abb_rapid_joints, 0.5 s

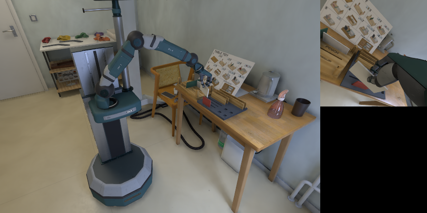R joints -74 32 86 24 -2, 231 640 910, 3 2 -100, 25 97 2, 1, tips 15 40 124, 23 56 125, 6 55 125. Torso joints 499. Base. Camera 1046 -155 1475, -73 39 -56, 48 87 -2
MoveAbsJ [-73.8,32.4,85.5,23.8,-1.9], vmax, fine, tool0;
g_MoveTo 0.7;
Set_thumb [15.2,39.7,124.1];
Set_index [23.3,55.7,124.8];
Set_middle [6.4,55.0,124.6];
Set_torso [498.9];
Set_base [0.0,0.0,0.0];

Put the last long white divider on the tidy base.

MoveAbsJ [-83.7,39.8,74.1,27.0,-2.1], vmax, fine, tool0;
g_MoveTo 0.0;
Set_thumb [15.9,48.8,121.1];
Set_index [22.4,51.3,123.2];
Set_middle [6.0,49.7,122.1];
